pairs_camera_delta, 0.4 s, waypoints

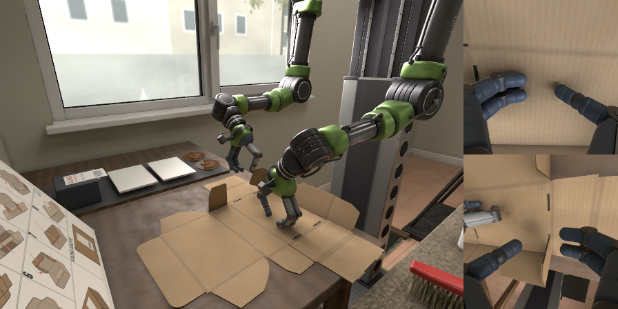R 45 58 801, 13 99 3, -61 6 79, 45, tips 0 -32 129, 12 30 130, -12 31 130. L 119 183 689, -10 96 26, -59 -27 76, 33, tips 0 26 130, 12 -25 131, -12 -25 130. Base. Camera 410, -2 -94 -34

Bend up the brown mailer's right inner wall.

R: position x=-23 y=-66 z=+5 rotation rx=+1.7 ry=-0.5 rz=+3.5 grip=-1 thumb thumb_x=+0 thumb_y=+0 thumb_z=+1 index index_x=+0 index_y=+0 index_z=+0 middle middle_x=+0 middle_y=+0 middle_z=+0 | L: position x=+4 y=+8 z=+5 rotation rx=+0.2 ry=+0.1 rz=-0.2 grip=+4 thumb thumb_x=+0 thumb_y=+1 thumb_z=+1 index index_x=+0 index_y=+0 index_z=+0 middle middle_x=+0 middle_y=-6 middle_z=+6 | base forward=+0 left=+0 turn_left=+0.1
